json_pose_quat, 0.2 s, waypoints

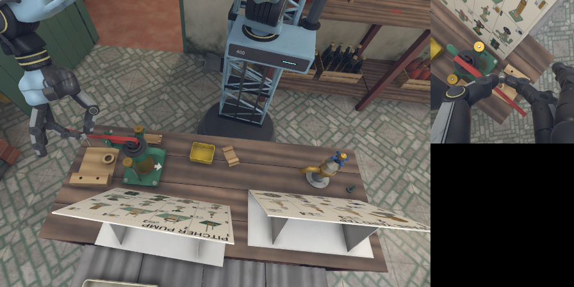R 742 -395 281, 29 26 -92, 73 -68 4, 8, tips 0 -18 175, 30 95 176, 0 14 177, -30 97 176. Base. Camera 964 27 780, -50 -10 -86, -27 96 5
{"arm": {"position": [0.742, -0.395, 0.281], "rotation": [0.063, -0.896, -0.396, -0.191], "gripper": 0.008, "thumb": [0.000, -0.018, 0.175], "index": [0.030, 0.095, 0.176], "middle": [0.000, 0.014, 0.177], "ring": [-0.030, 0.097, 0.176]}, "base": [0.000, 0.000, 0.000]}

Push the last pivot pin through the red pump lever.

{"arm": {"position": [0.703, -0.375, 0.291], "rotation": [0.099, -0.888, -0.306, -0.328], "gripper": 0.000, "thumb": [0.000, 0.001, 0.166], "middle": [0.000, -0.015, 0.163]}, "base": [0.000, 0.000, 0.001]}
